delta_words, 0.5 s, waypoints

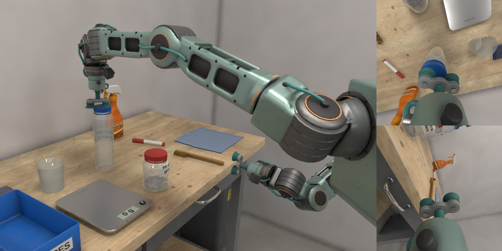R 165 452 957, -75 2 66, -2 -100 0, 40. L -275 296 1008, 1 100 0, -91 0 -41, 0. Camera 1412, 1 33 95, 100 -4 0

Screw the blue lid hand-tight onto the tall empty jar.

R left 3 up 7 away 4 ccw 1 L down 1 away 2 tipnear 1 cw 4
